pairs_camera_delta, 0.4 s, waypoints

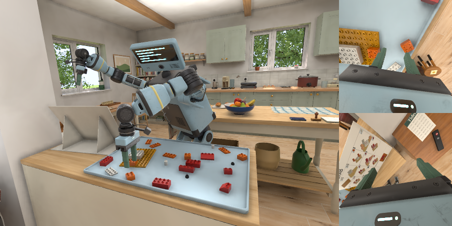R -645 -208 1239, -17 98 8, -50 -16 85, 110. L -164 204 738, 5 98 21, -32 21 -92, 50. Base. Camera 407, -5 -98 -21

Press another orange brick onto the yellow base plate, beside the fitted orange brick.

R: position x=+0 y=+0 z=+0 | L: position x=+4 y=+17 z=-33 rotation rx=-1.9 ry=-40.0 rz=-8.5 | base forward=+0 left=+0 turn_left=+0.0
